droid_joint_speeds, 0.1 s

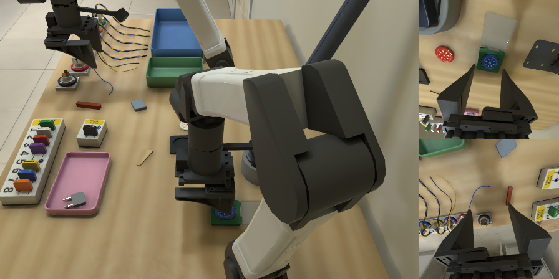R joints 1 27 73 82 90 1, 399 -295 118, -3 -1 -100, 0 100 -1, 75. L joints 68 -14 133 61 90 67, 92 114 50, 1 -1 -100, 1 100 -1, 57. Camera 153 561 600, -4 -74 -67, -100 4 2

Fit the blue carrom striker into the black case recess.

[0.00, 0.00, 0.00, 0.00, 0.00, 0.00, 0.00, 0.00, 0.03, 0.07, -0.08, 0.00, 0.00, 0.31]
